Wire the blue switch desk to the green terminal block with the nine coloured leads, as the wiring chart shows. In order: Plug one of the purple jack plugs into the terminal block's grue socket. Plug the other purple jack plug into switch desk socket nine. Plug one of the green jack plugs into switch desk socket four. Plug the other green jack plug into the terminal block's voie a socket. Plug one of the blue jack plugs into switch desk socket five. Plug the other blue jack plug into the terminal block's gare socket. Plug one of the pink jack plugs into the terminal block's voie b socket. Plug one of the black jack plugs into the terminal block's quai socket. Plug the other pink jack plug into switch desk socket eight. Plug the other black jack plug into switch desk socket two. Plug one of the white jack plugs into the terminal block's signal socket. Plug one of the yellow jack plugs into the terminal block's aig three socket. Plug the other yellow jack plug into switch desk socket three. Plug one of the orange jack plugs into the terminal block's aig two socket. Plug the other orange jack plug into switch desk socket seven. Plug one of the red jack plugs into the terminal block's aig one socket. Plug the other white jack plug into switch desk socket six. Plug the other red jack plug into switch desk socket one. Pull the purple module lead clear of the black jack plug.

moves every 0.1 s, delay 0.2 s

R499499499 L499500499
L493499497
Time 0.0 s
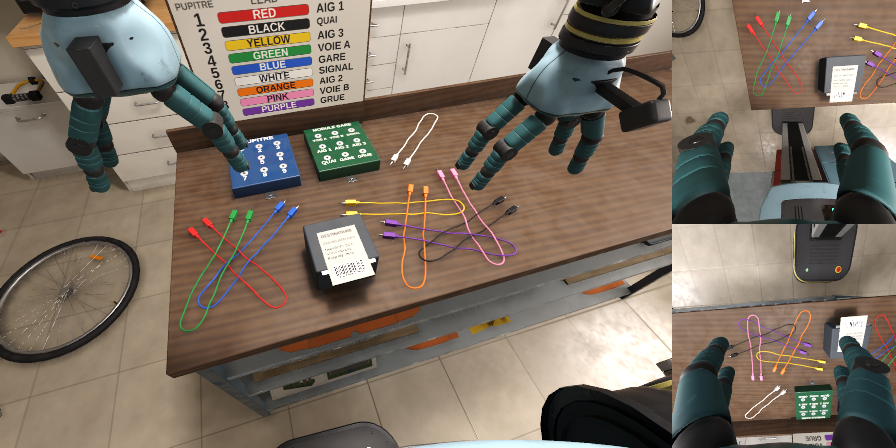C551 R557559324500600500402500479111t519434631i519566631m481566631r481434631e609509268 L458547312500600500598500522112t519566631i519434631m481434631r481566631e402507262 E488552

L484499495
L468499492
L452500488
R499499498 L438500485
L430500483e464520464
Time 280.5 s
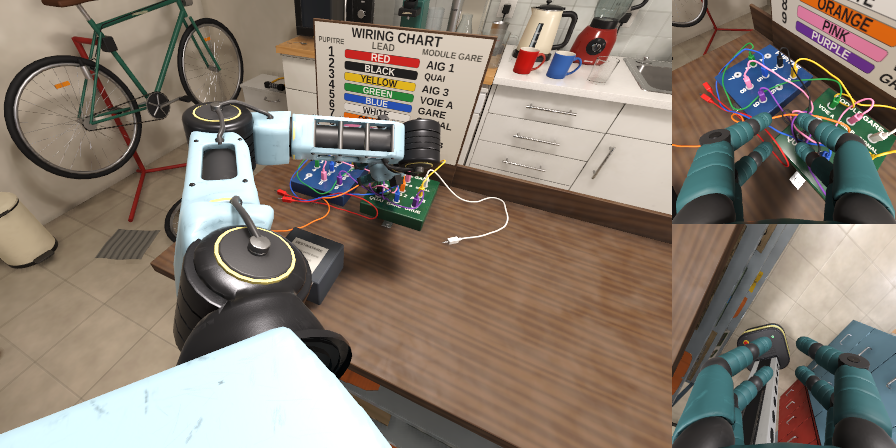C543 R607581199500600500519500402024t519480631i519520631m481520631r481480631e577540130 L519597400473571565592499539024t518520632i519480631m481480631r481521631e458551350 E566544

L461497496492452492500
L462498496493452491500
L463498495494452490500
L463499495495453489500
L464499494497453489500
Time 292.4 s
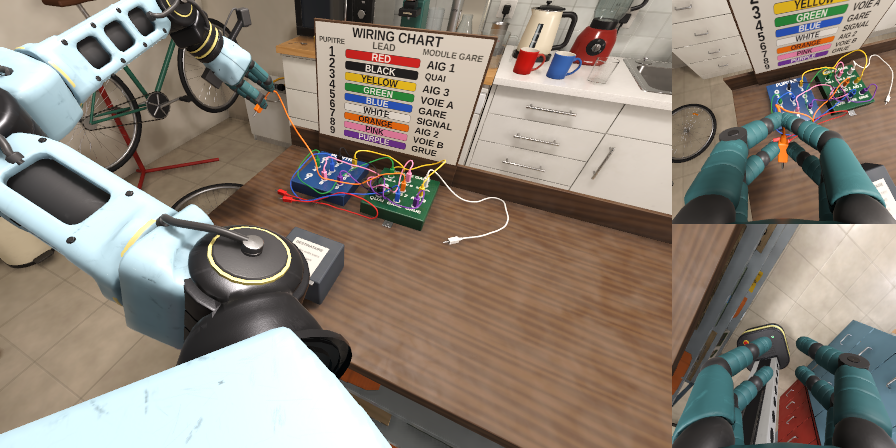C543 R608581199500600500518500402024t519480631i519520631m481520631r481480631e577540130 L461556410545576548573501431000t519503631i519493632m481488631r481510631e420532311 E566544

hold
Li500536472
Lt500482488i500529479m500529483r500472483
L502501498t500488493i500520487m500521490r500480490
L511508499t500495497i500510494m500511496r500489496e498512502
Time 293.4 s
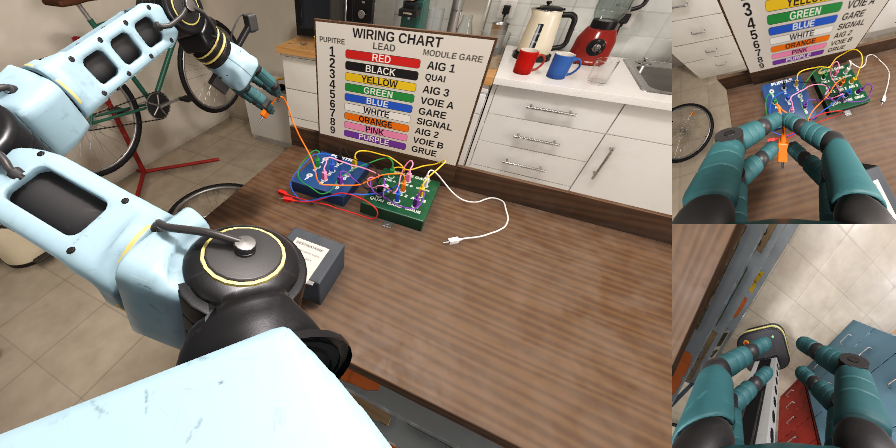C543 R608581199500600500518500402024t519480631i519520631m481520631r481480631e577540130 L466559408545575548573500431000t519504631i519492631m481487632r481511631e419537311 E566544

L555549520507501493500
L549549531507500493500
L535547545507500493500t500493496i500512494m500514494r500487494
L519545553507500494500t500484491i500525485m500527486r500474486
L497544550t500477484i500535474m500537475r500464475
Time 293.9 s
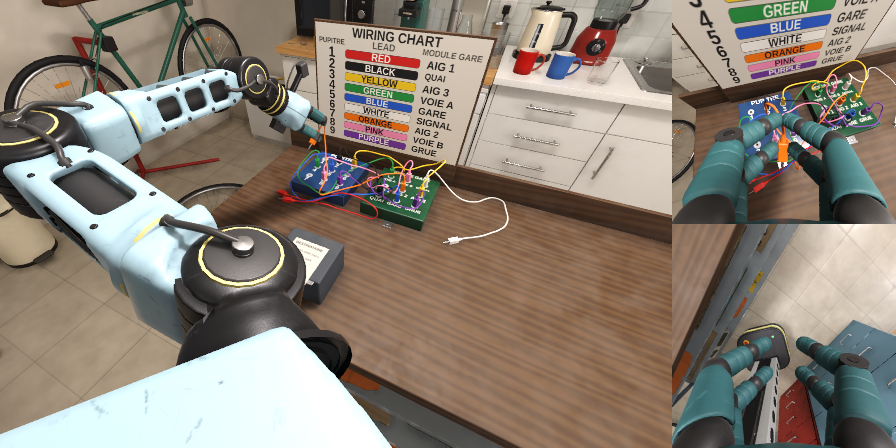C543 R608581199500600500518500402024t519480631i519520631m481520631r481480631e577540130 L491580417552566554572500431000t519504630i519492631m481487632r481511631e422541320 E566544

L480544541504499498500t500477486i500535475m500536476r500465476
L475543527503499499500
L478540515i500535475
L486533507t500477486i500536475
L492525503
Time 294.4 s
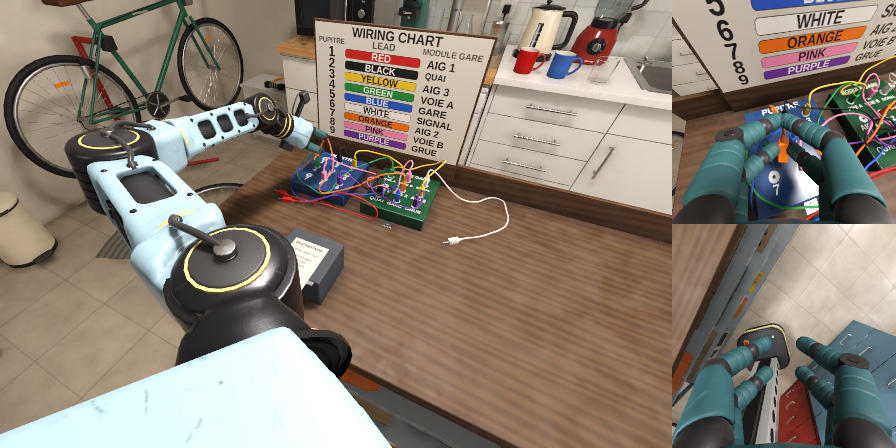C543 R608581199500600500518500402024t519480631i519520631m481520631r481480631e577540130 L488599435556560557572499430000t519502629i519493630m481488631r481510631e431552332 E566544

L496516500i500536474
L498508499t500477486i500537474
hold
hold
Li500537473
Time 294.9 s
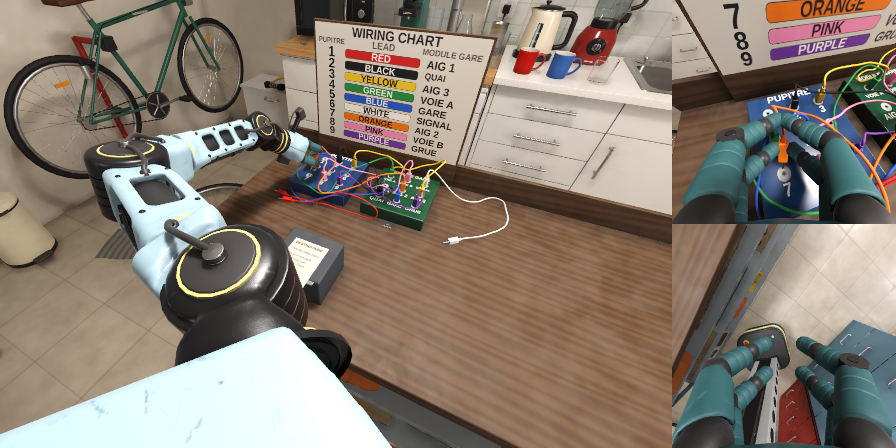C543 R608581199500600500518500402024t519480631i519520631m481520631r481480631e577540130 L486608436555560558572500431000t519502630i519493631m481488631r481510631e432556334 E566544

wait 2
L499501497501500499500t500476485
L499503495502500498500
L498504495502500498500
L498503496
L498503497501500499500
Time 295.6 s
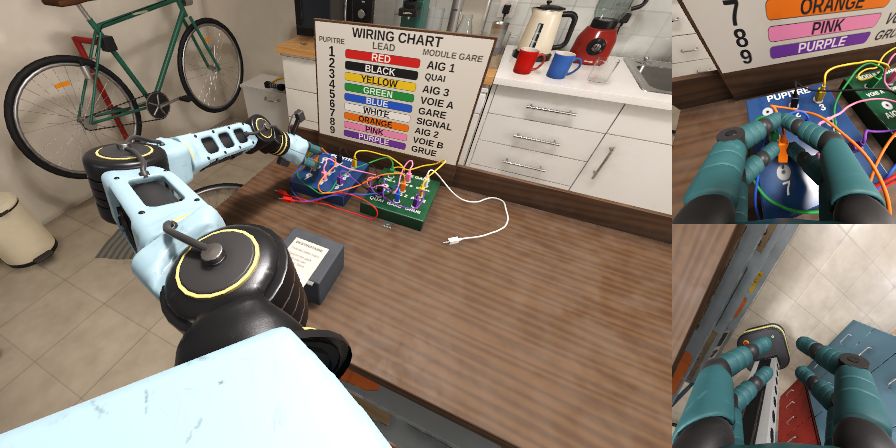C543 R608581199500600500518500402024t519480631i519520631m481520631r481480631e577540130 L486609436555559558572500431000t519502630i519493631m481488631r481510631e432557333 E566544

L498503497
L497503496
L496502495
L495500495
L494500493
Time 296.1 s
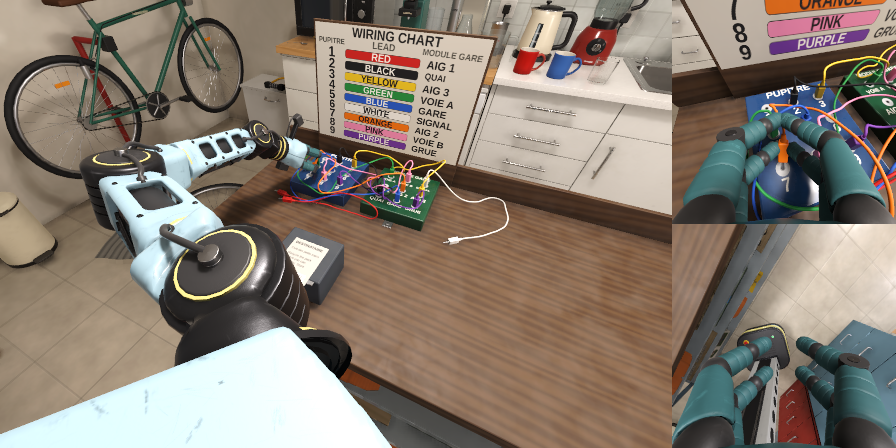C543 R608581199500600500518500402024t519480631i519520631m481520631r481480631e577540130 L485610435556557559572500431000t519502630i519493631m481488631r481510631e431559332 E566544

L491500492
L490501491
L490502491
L493503492
L495505495
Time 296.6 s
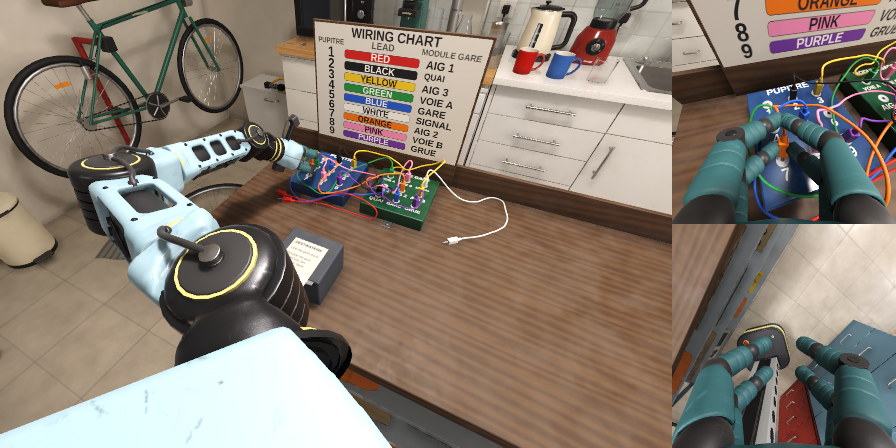C543 R608582199500600500518500402024t519480631i519520631m481520631r481480631e577540130 L482610433556557560572500431000t519502630i519493631m481489631r481510631e429559330 E566544

L497506497
hold
hold
L499503499
hold
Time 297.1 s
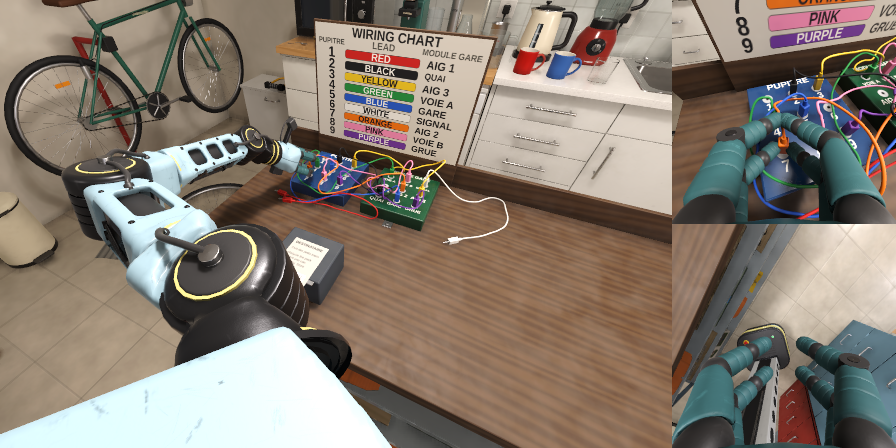C543 R608581199500600500518500402024t519480631i519520631m481520631r481480631e577540130 L482611432557557560572500431000t519502630i519493631m481489631r481510631e428559329 E566544

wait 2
L498506499
L497509499
L498511499
L499512500
L500511501
L501511503
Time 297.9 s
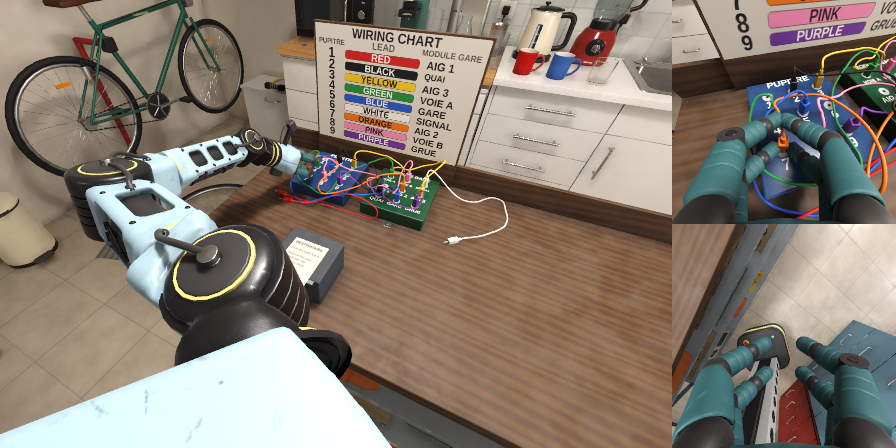C543 R608582199500600500518500402024t519480631i519520631m481520631r481480631e577540131 L481612432557557560572500431000t519502630i519493631m481489631r481510631e428560329 E566544

L501510502
L502510503
hold
L501510503
hold
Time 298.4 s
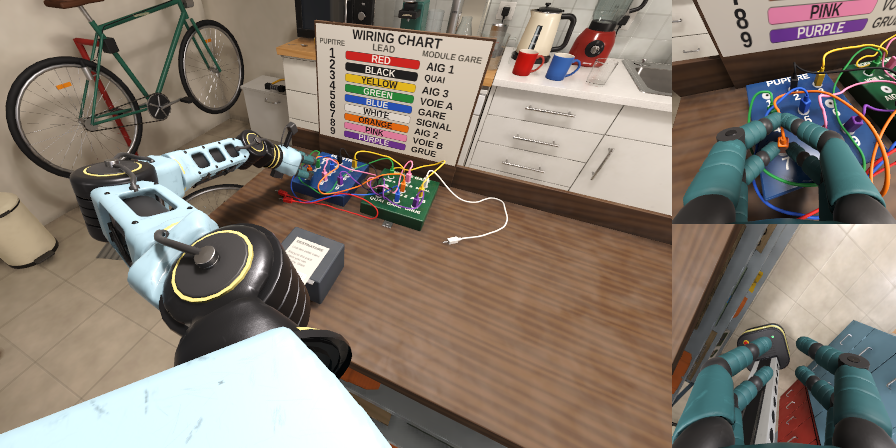C543 R608582199500600500518500402024t519480631i519520631m481520631r481480631e577540132 L482613433557557560572501431000t519502630i519493631m481488631r481510631e429561331 E566544

hold
L500505501t500480487i500534477m500532479r500469480
L499501499t500495495i500517489m500518490r500484491
L499500499t500512500i500496498m500499498r500503499
L499499498t500517501i500487500m500492500r500511501
L493493492i500484501m500491501r500511501
L487484485500501500500t500508501i500485501m500492501r500509501
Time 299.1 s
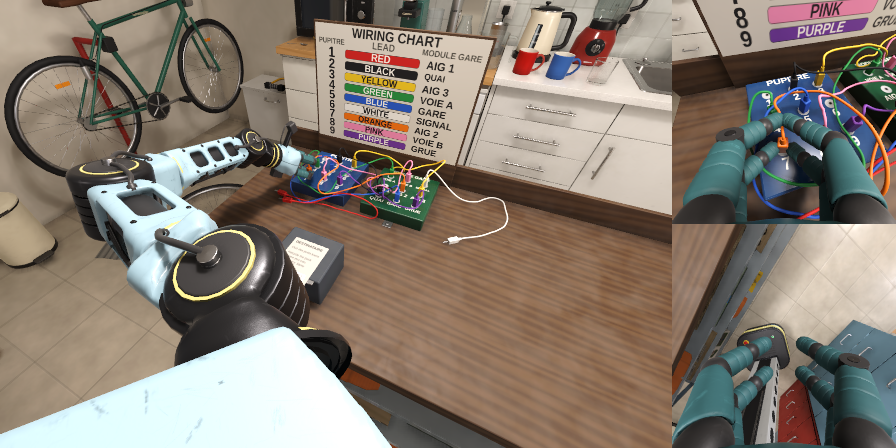C543 R608581199500600500519500402024t519480631i519520631m481520631r481480631e577540130 L481613432556557560573500431000t519506630i519493630m481487631r481511630e428560329 E566544

L479478476498506503500t500503500i500493500m500497500r500503500
L475477470495513506500i500499500
L478484472491523512500i500503500m500501500
L484493477488532517500t500498500i500504500m500503500r500497500
L491502482487537521500t500499500i500501500m500501500r500499500
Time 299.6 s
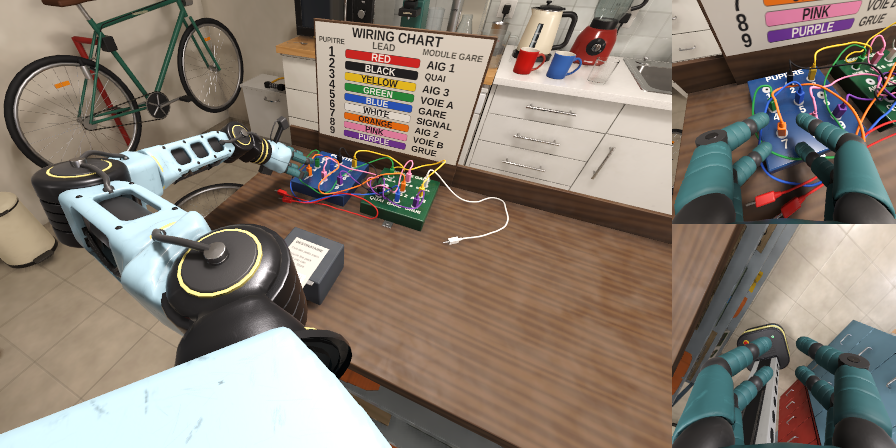C543 R608581199500600500518500402024t519480631i519520631m481520631r481480631e577540130 L476608425558561555569501427027t519520631i519477631m481479631r481521631e423557323 E566544

L494508484488539523500t500494499i500508498m500509498r500491498
L497511485491536522500t500499500i500502500m500502500r500498500
L498512486494532520500t500495499i500508498m500508498r500492498
L498511487497526517500t500501501i500499501m500498501r500502501
L498511489498519513500
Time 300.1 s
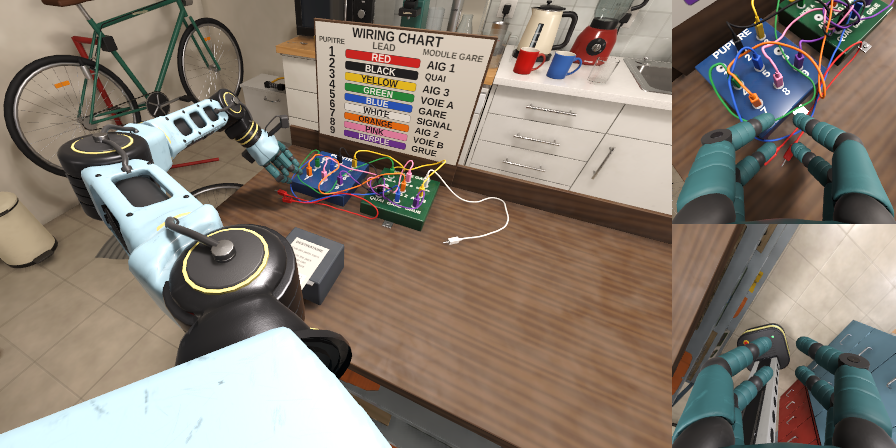C543 R608581199500600500518500402024t519480631i519520631m481520631r481480631e577540130 L471609416554583515525501403017t519516631i519483630m481484630r481515630e431552332 E566544

L498508493499511508500
L499505496
hold
hold
hold
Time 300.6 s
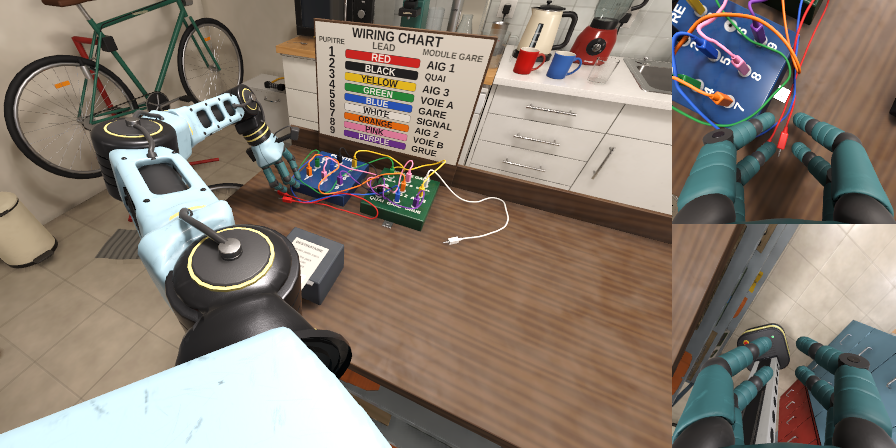C543 R608581199500600500518500402024t519480631i519520631m481520631r481480631e577540130 L470613412541591500500500400018t519517631i519483631m481483631r481517631e436551337 E566544

L501507499
L502515499e503508501
L503520499e503512502
L502520499e502517501
L501517498e501516500
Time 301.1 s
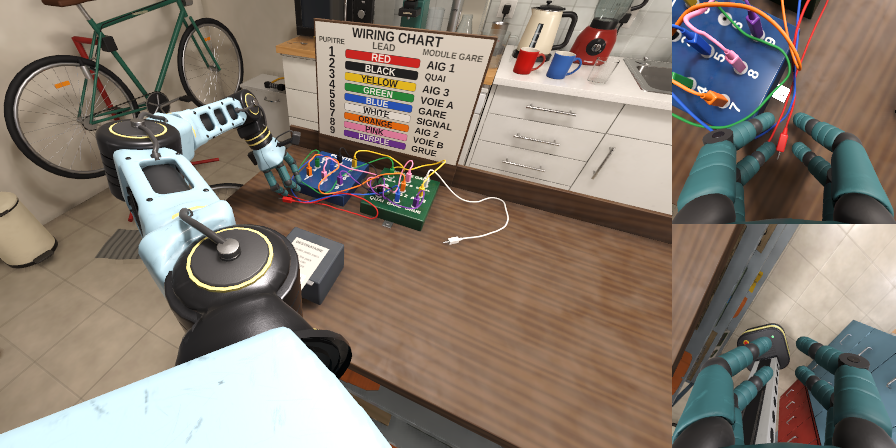C543 R608581199500600500518500402024t519480631i519520631m481520631r481480631e577540130 L470617412541591500499500400018t519517631i519483631m481483631r481517631e436551338 E566544

L500513498e501514500
L500510496
L500507495t500494500i500505500m500505500r500495500
L499505493
L499503492t500494500i500505500m500505500r500495500
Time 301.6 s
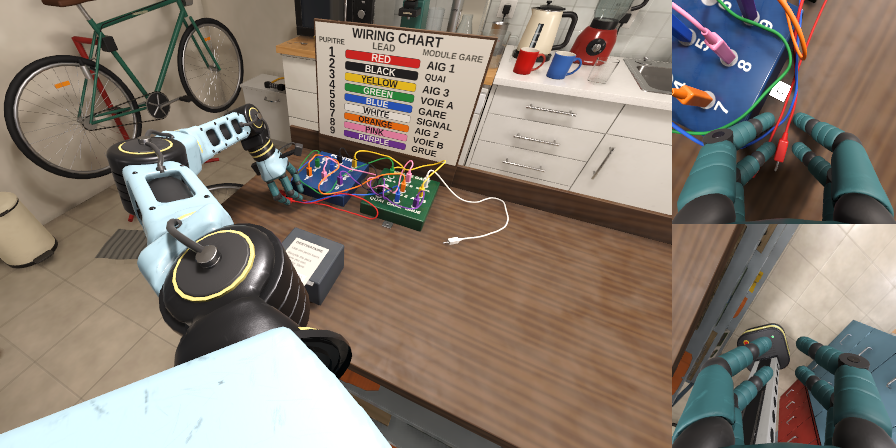C543 R608582199500600500518500402024t519480631i519520631m481520631r481480631e577540130 L471624411541591500499500400018t519517631i519483631m481483631r481517631e437558338 E566544

L499502492500500502500t500494500i500505500m500505500r500495500
L499502492500500504500t500494500i500505500m500501500r500501500
L500503491500500510500t500494500i500505500r500501500
L500504490500500515500t500494500i500505500
L500505489499500520500t500494499i500505500
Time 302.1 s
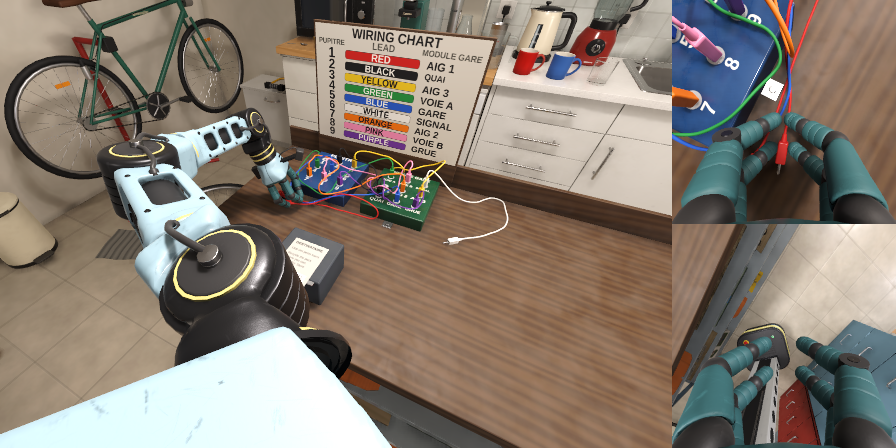C543 R608582199500600500518500402024t519480631i519520631m481520631r481480631e577540130 L471625409538592501499501400000t519507632i519490631m481485632r481512631e435558336 E566544

L500506488499500522500t500497498i500504498m500505498r500497499
L500506489499500522500t500497497i500506497m500507498r500495498
L500507490500500520500t500495498i500507497m500508498r500494499
L499506493500500514500t500491496i500512495m500513496r500489496
L499505495499500508500t500483491i500525486m500526488r500477488
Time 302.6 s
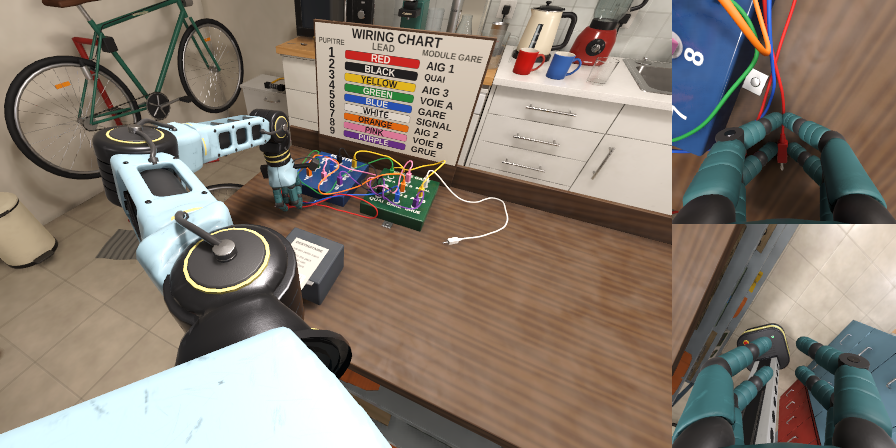C543 R608582199500600500518500402024t519480631i519520631m481520631r481480631e577540130 L471626405510600501499501400000t519504631i519492631m481486631r481511630e435553337 E566544

Lt500476484i500536475m500537477r500467478
L499503498499500502500t500476484i500536474m500537476r500467477
L498501499
L498499498499500502500
hold
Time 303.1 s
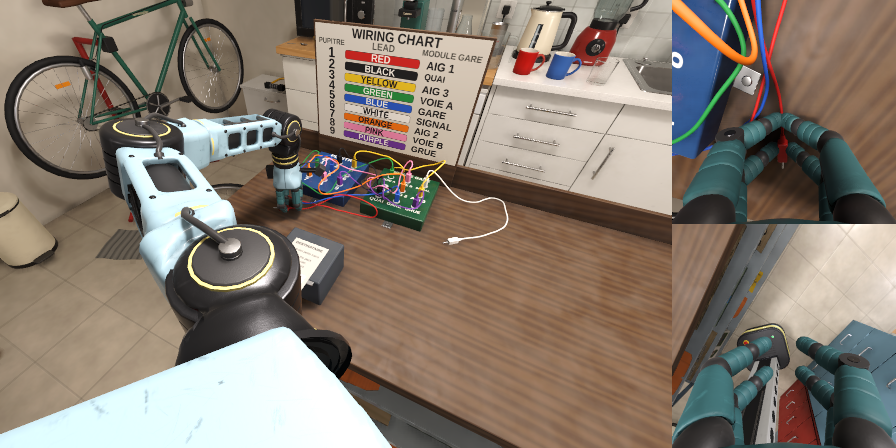C543 R608582199500600500518500402024t519480631i519520631m481520631r481480631e577540130 L471627404500600501499501400000t519502630i519492631m481488631r481509630e437551338 E566544

L499499499
hold
hold
hold
hold
hold
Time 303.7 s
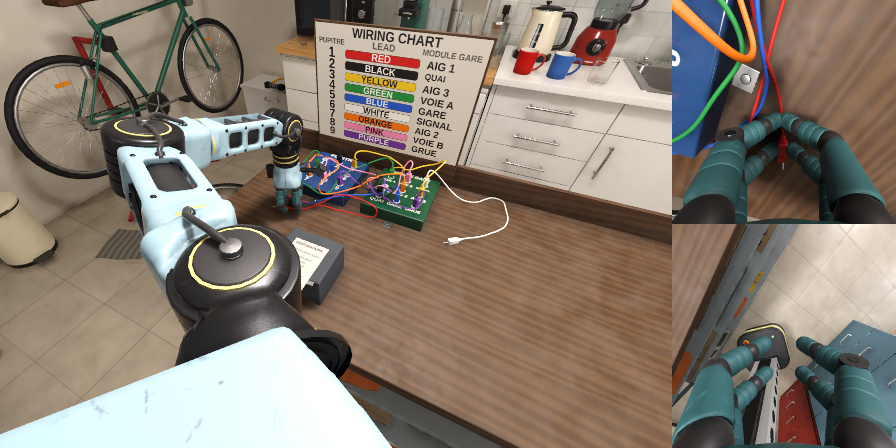C543 R608582199500600500518500402024t519480631i519520631m481520631r481480631e577540130 L470627404499600500499500400000t519502630i519492631m481488631r481509630e437551338 E566544

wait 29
L500487498
L502474498500499499500e495501495
L509456495500494496500e491501493
L517444493501488492500
L529441490502481487500
L539446488503476482500
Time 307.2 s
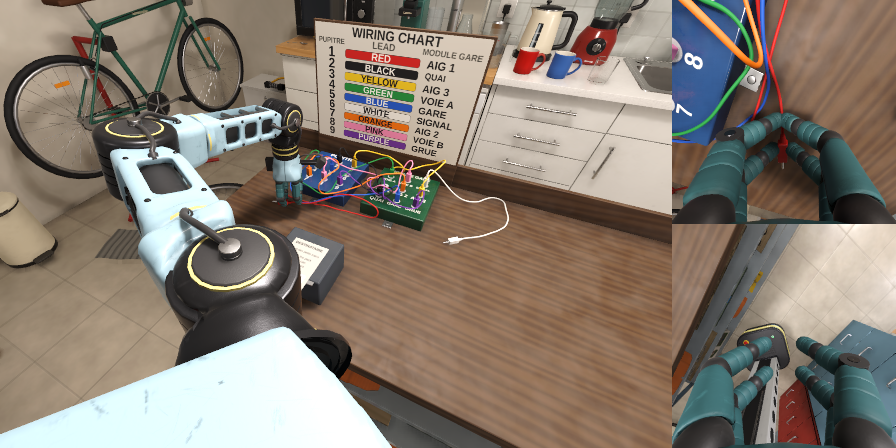C543 R608581199500600500518500402024t519480631i519520631m481520631r481480631e577540130 L472619403500600500501500400000t519502630i519492631m481488631r481509630e435551337 E566544

L547455487504472480500
L551464488506470478500e491506490
L554472491508469478500e491508490
L555477494510468477500e493509492
L555482501513467478500m500535477
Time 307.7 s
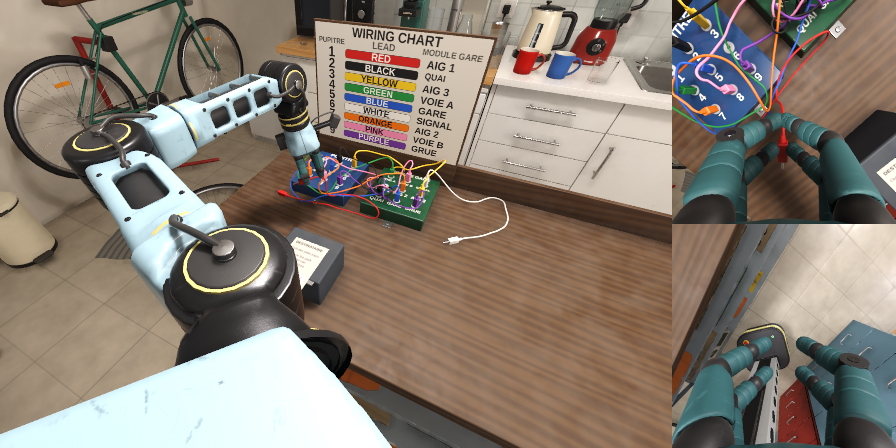C543 R608581199500600500518500402024t519480631i519520631m481520631r481480631e577540130 L488598400522597510534502406000t519502630i519492631m481488631r481509630e431551333 E566544

L555485508515467479500t500478485i500535475
L553488518517468481500t500483489i500528482m500529484r500473484
L551491528518469483500t500490493i500519489m500520490r500481490
Re500500500 L547494538519470485500t500496497i500509495m500511496r500490496e532499528
L545497546519472487500t500500499i500502498m500505498r500496499e541499532
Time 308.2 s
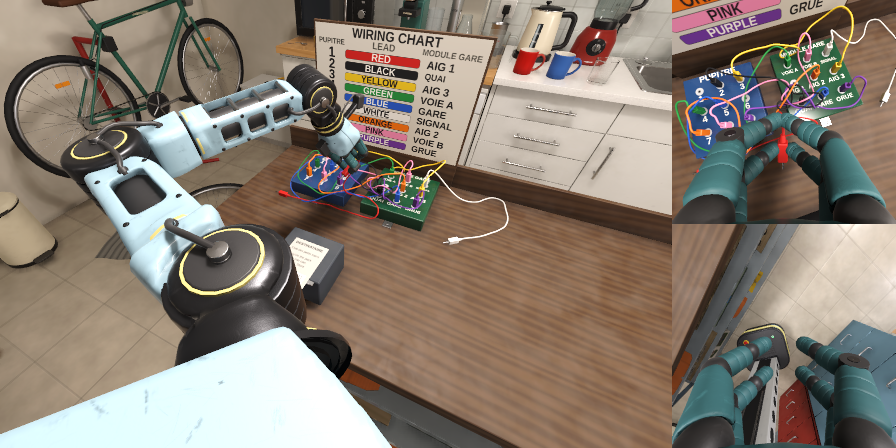C543 R608581199500600500518500402024t519480631i519520631m481520631r481480631e577540130 L511591403536584542574502433000t519502630i519492631m481488631r481509630e431552333 E566544

L543502552518476490500t500500499e550499533
L541508552515481493500m500506498
L534520541511488496500
L525531526
L512536507
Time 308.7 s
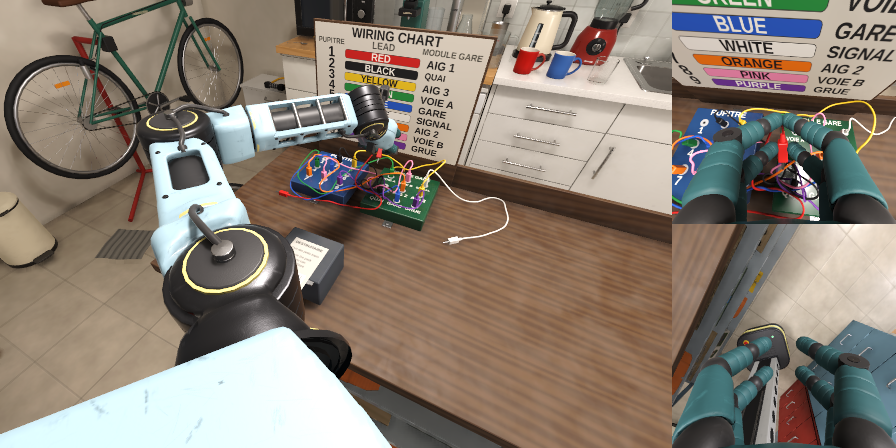C543 R608581199500600500518500402024t519480631i519520631m481520631r481480631e577540130 L530591423526565572594500466000t519505630i519492630m481487631r481511631e449551346 E566544

L502535493
L497528487
L497522488
L498514492
L499508495
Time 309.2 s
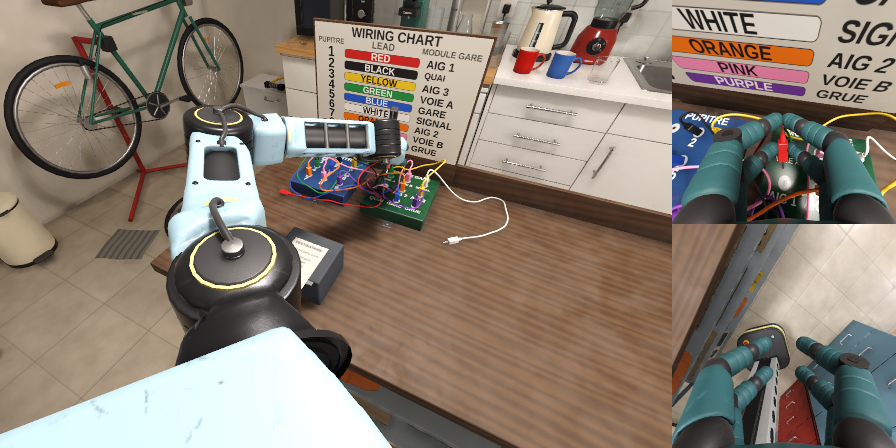C543 R607581199500600500519500402024t519480631i519520631m481520631r481480631e577540130 L535603428523560577596500471000t519505630i519492630m481487631r481511631e457552350 E566544

Lt500497500i500503499
Lt500489495i500516492m500519492r500482491
Lt500480489i500528482m500531482r500470482
Lt500477485i500534476m500536476r500465476
hold
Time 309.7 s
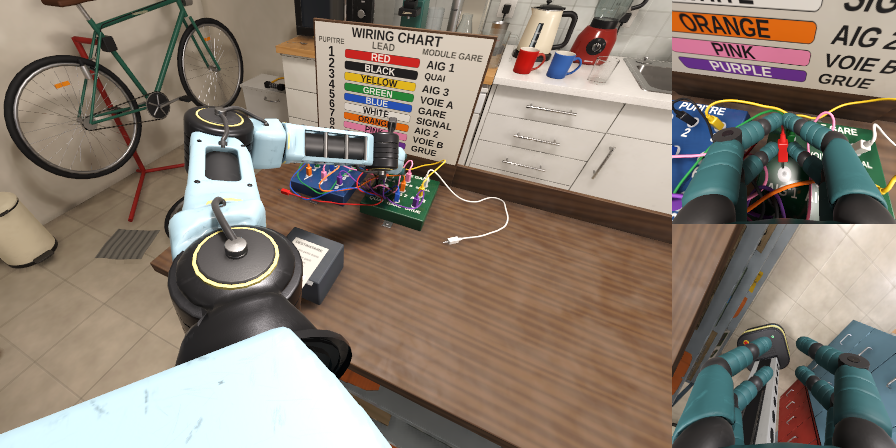C543 R607581199500600500518500402024t519480631i519520631m481520631r481480631e577540130 L535608426523560577596500471000t519504630i519492630m481487631r481511631e457553350 E566544

Lt500478486
L499500498501499499500i500534476
L500502495503499499500
L500504494504500499500t500478486
L500504495t500477486i500535476
L499504496
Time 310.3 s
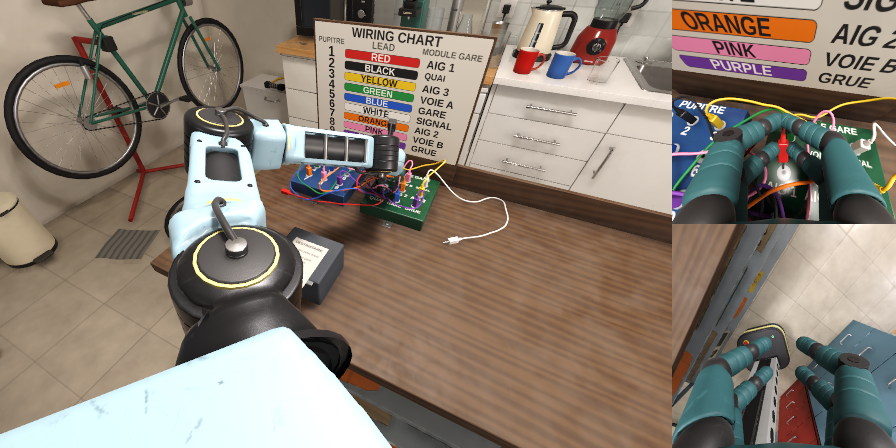C543 R607581199500600500518500402024t519480631i519520631m481520631r481480631e577540130 L535608425523559577596500472000t519502629i519493630m481488631r481510631e457553350 E566544

L499505497
L499504497
L499504496
L499502494
L498501493
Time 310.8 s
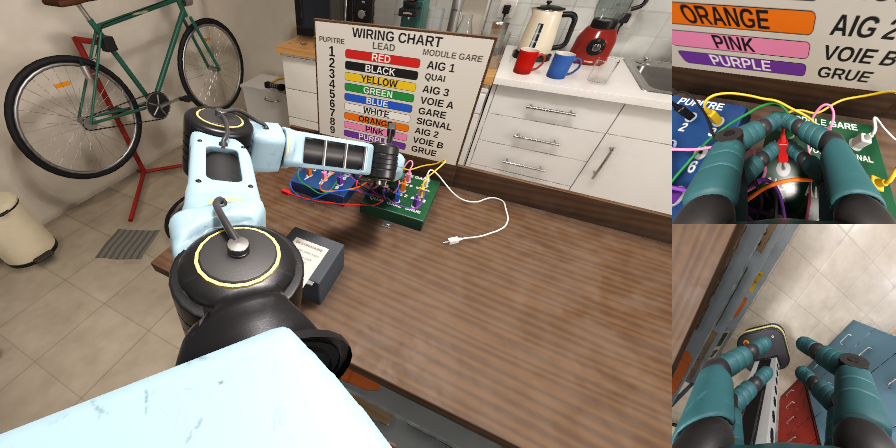C543 R608581199500600500518500402024t519480631i519520631m481520631r481480631e577540130 L535610424524557579596500471000t519502630i519492631m481488631r481510631e457553350 E566544

L497501491
L496501489
L496502488
L497503488
L498504491
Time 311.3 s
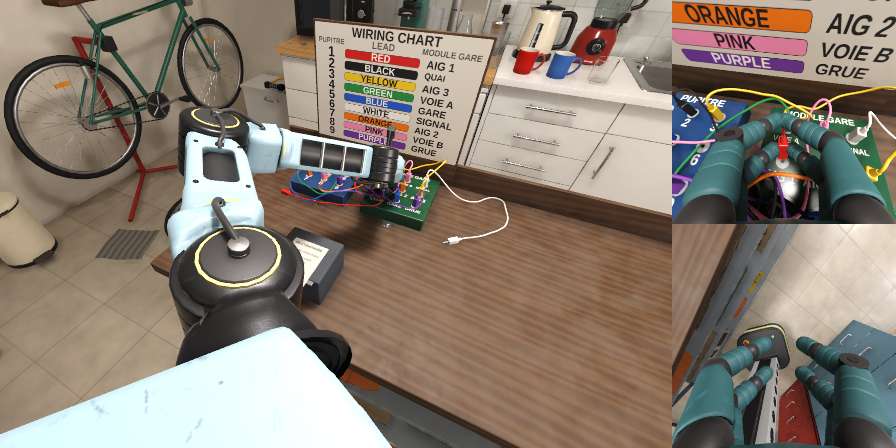C543 R607581199500600500518500402024t519480631i519520631m481520631r481480631e577540130 L534610421524556579596500471000t519502630i519492631m481488631r481510631e455553349 E566544

L498506495
L498506497
hold
hold
L499503498
